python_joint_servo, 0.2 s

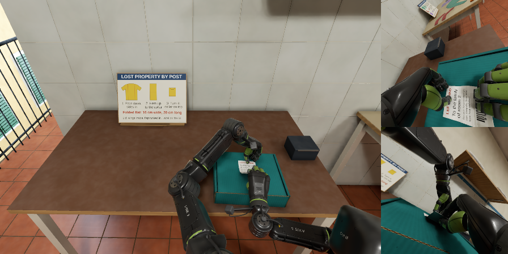R joints 62 -9 -91 91 -34 -85 90, 498 211 902, 83 23 -51, 51 8 86, 0, tips 15 41 124, 20 51 125, 4 53 125, -12 50 120, -28 49 109. L joints 68 39 -44 78 77 -81 -13, 591 220 890, -5 -5 -100, -75 66 1, 18, tips 15 -30 124, 21 -63 125, 4 -63 125, -13 -64 122, -28 -66 109. Torso joints 293. Base. Camera -127 211 1572, 74 31 -60, 39 -92 -1
right.servo_j([1.086, -0.153, -1.597, 1.582, -0.587, -1.486, 1.575])
right.gripper.move(0.000)
right.move_thumb(0.015, 0.041, 0.124)
right.move_index(0.020, 0.051, 0.125)
right.move_middle(0.004, 0.053, 0.125)
right.move_ring(-0.012, 0.050, 0.120)
right.move_little(-0.028, 0.049, 0.109)
left.servo_j([1.189, 0.683, -0.774, 1.355, 1.345, -1.409, -0.221])
left.gripper.move(0.018)
left.move_thumb(0.015, -0.030, 0.124)
left.move_index(0.021, -0.063, 0.125)
left.move_middle(0.004, -0.063, 0.125)
left.move_ring(-0.013, -0.064, 0.122)
left.move_little(-0.028, -0.066, 0.109)
torso.move(0.293)
base.move(0.000, 0.000, 0.000)

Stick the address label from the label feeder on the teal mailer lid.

right.move_thumb(0.017, 0.053, 0.120)
right.move_index(0.020, 0.041, 0.121)
right.move_middle(0.005, 0.049, 0.123)
left.servo_j([1.188, 0.684, -0.774, 1.355, 1.346, -1.410, -0.221])
left.gripper.move(0.019)
left.move_index(0.021, -0.063, 0.126)
left.move_middle(0.005, -0.065, 0.126)
left.move_little(-0.027, -0.065, 0.109)
